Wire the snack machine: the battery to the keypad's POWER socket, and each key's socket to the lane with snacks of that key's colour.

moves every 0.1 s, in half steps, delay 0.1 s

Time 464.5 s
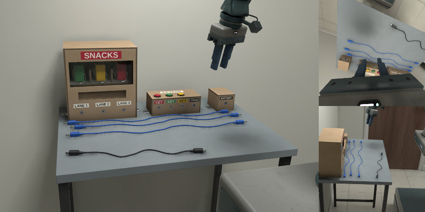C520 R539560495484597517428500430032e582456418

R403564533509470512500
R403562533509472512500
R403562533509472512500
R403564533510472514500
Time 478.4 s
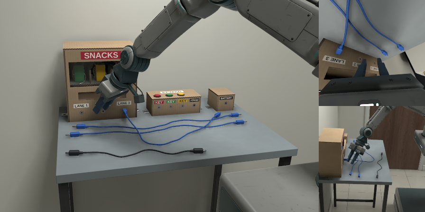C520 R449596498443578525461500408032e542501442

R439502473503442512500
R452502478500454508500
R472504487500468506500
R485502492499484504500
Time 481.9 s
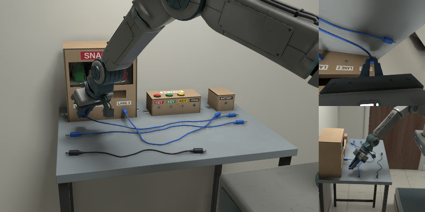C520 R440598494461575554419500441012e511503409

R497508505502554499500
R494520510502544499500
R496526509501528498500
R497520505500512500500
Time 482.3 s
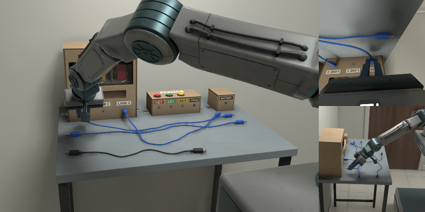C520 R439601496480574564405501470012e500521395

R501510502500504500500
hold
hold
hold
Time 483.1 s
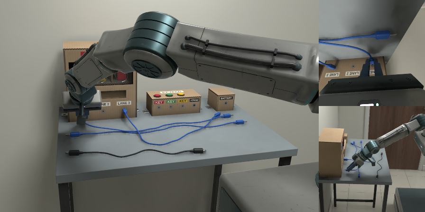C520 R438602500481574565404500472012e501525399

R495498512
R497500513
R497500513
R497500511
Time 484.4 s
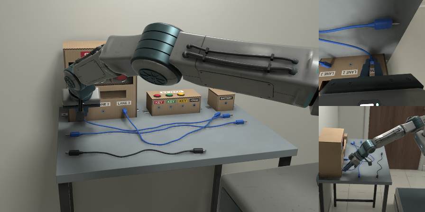C520 R437602504482575564404500472012e503531405

hold
hold
R500500506
R503500497e490492480
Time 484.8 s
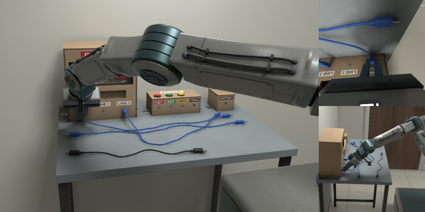C520 R437602505482575564404500472012e503531406

R503500495
R503500495
hold
R503500497
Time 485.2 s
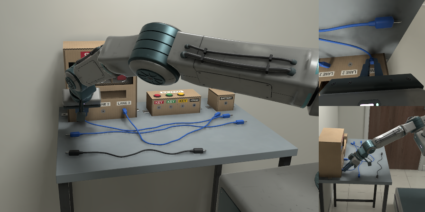C520 R437602505480574565404499472012e502530404

R503500497499500498520
R503500495
hold
hold
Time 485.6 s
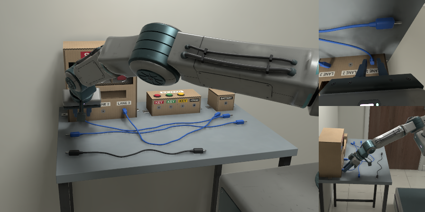C520 R437602504481574564404500472032e502530403

hold
R501500502
R503500503
hold
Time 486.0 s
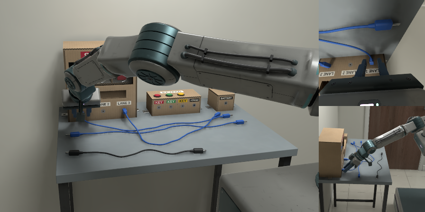C520 R437602504481574564404500471032e502530403

hold
R500490494500498500500
R503478487498494501500
R504470478496480499500
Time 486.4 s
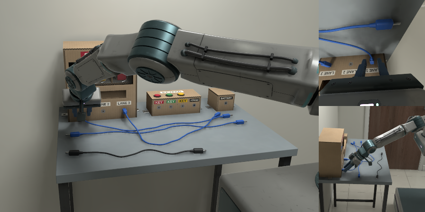C520 R437601503480574564405500470032e502528403

R505468474496464499500
R505480472493452498500
R500494469493444496500
R498500469495440495500
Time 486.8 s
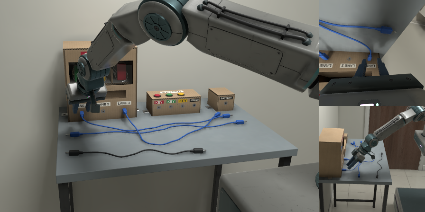C520 R438596496462577551420500440032e510506410

R495500468494440493500
R496500470494440493500
R496502470494440493500
R498502471494440493500
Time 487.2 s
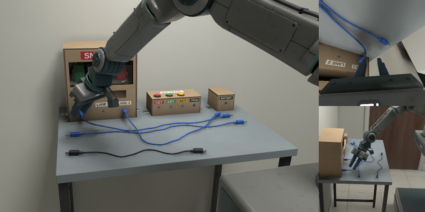C520 R437596490449580531449501414032e522501423

R500504471494440493500
R500504471496440493500
R502504470498442492500
R502504468500444492500
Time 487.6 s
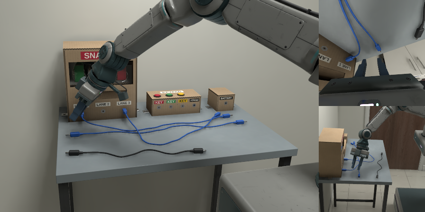C520 R436596484446584505491500400032e532505436

R502504470500446494500
R501504479499460496500
R501502489499476496500
R500500492499488498500
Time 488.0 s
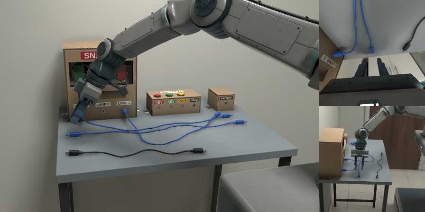C520 R437597478452586486527500404032e532513439

hold
hold
hold
R502518501
R502534501
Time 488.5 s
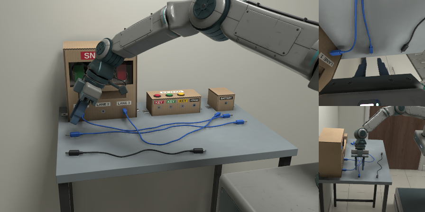C520 R437597478452586486528500404032e532514439

R502544501502502499500
R501542502
R502532499500502500500
R500518500500502500500
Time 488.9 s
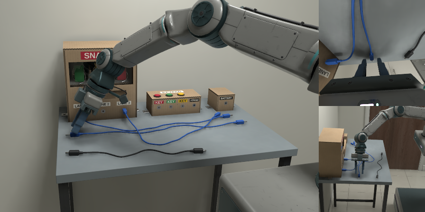C520 R437605478452587487527500404032e532518440

hold
hold
R501500502500500500468
hold
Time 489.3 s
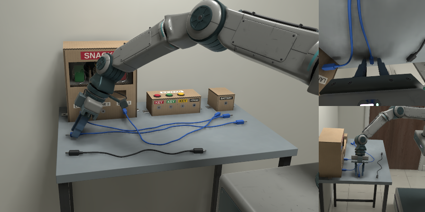C520 R437608478452587487527500404026e531520440

hold
hold
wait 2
R500486500500504500500
R502472499500508500500
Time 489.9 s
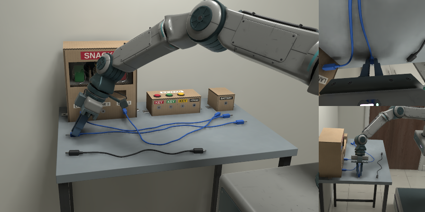C520 R437608478452587487526500404012e531520440

R505458505500524500500
R507452511500540500500
R515462519500552500500
R526480528500558500500
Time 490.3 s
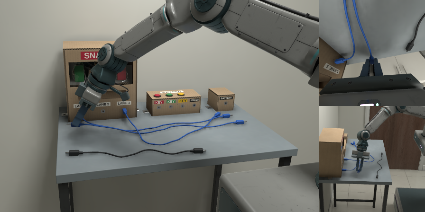C520 R438599480450587498504500400012e533509438

R532492535500560500500
R535496536501560498500
R534496534501562498500
R534498534500562500500e455480440
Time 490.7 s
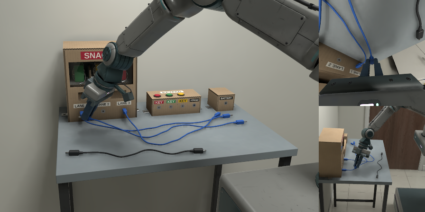C520 R445597487455587520460500408011e530498431

R534498534500562500500e450492437
R534496534502562499500
R534498532501562498500
R532502533499560498500
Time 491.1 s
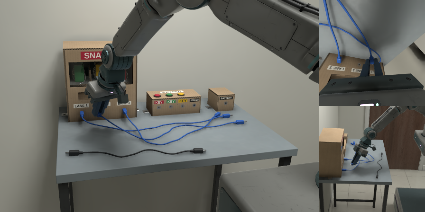C520 R453596495468587538423500436012e520496418

R522514529500554500500
R511524524500546500500
R502524516502528499500
R499518511502514499500
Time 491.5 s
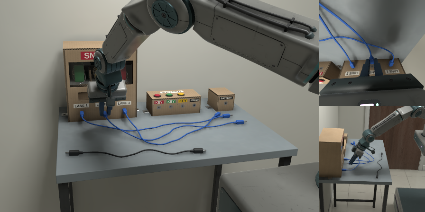C520 R456600501485587548405500470012e509508409

R502510506
hold
hold
hold
R498498509
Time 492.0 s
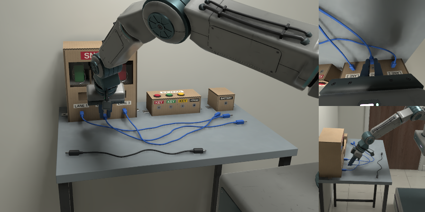C520 R457602501486587548404501472012e509510409

R495498518
R495500520
R496500518
R495498514
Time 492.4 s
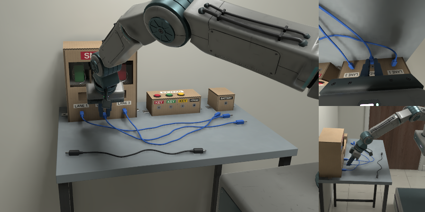C520 R456601504487587548404501472012e509512411

R495498514
R497500513
R497500511501500502500
hold
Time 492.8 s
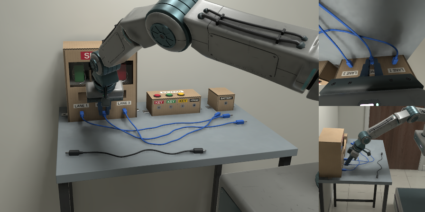C520 R455601507486587548404500472012e510515414

hold
hold
R497500511
R495500520
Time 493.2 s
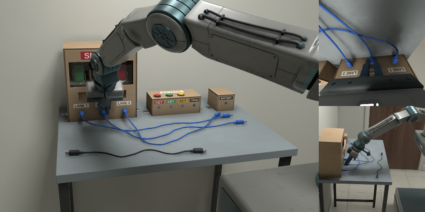C520 R455601508486587548404500472012e510515414

R494500522
R494500524
R493500521502498501500
hold
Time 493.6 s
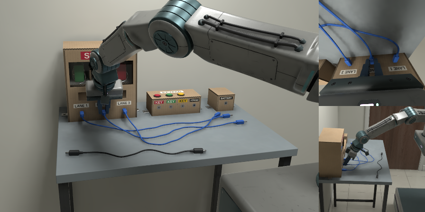C520 R454601510487587547404500472012e511518417

R496500518
hold
R498500515
R500500506
R501500498
R503500495
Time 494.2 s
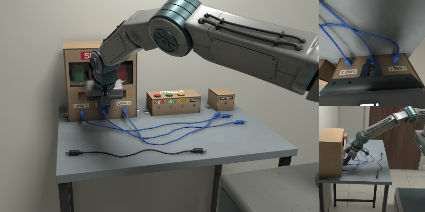C520 R454601510486587547404500471011e511518417

R503500495
hold
hold
R503500497499502498520
hold
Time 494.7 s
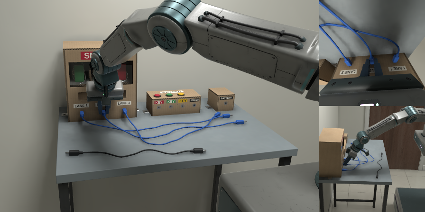C520 R454601510485586548404500471017e511517416

R499498496500500500500
hold
R500500500
hold
